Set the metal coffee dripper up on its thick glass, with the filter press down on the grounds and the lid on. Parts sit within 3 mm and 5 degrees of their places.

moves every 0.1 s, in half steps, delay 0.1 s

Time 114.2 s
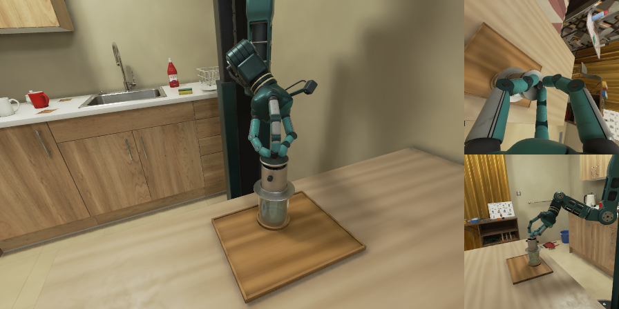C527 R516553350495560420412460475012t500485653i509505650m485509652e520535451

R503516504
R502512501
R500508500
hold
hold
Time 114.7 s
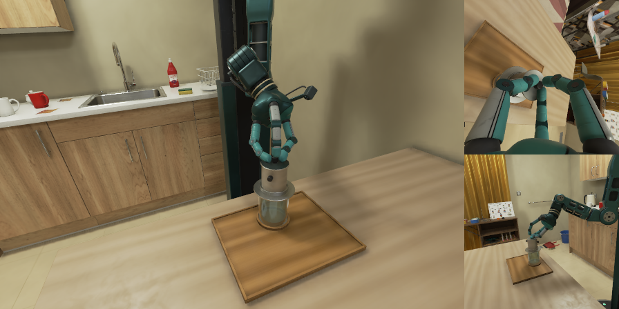C527 R517555350496560420412460475013t500485653i509505650m484509653e520536452

Rt500502499m503499499
Rt500501500m499500500
Rt500499500i501501500
R500500500t500498500i502501500m498501500
R499496497t500499500i501501500m499500500
R499494497t500499500i501501500
R500486500t500495500i505503501m496502500
R501474503t500489500i511507502m491505500
R501458512t500485500i516510502m487508500
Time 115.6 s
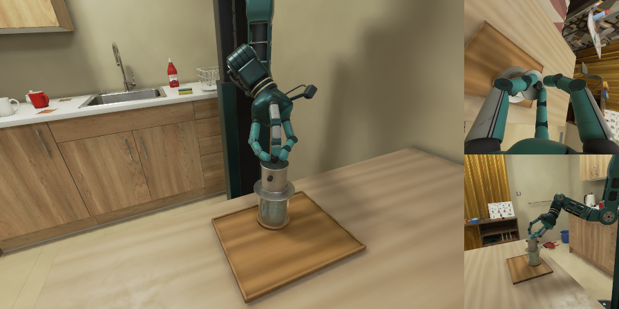C527 R517554350496560420412460475017t500482653i511507650m483510653e520536451

R501444523t500485500i516509502m487507500
R501440541m492505500
R505440556i506504501
R504448563i503502500
R504460558
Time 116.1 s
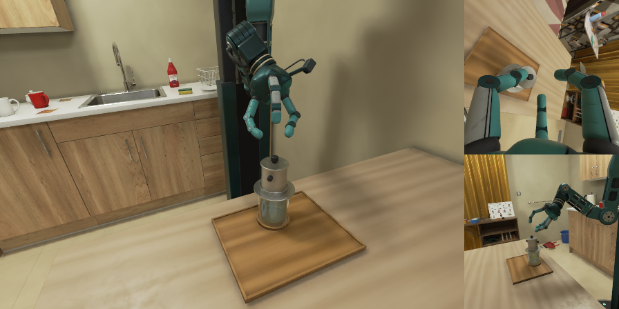C527 R517539360496560420412460475055t500464653i530517653m469518653e520536454

R502474544
R502486530
R501492516
R501496507
hold
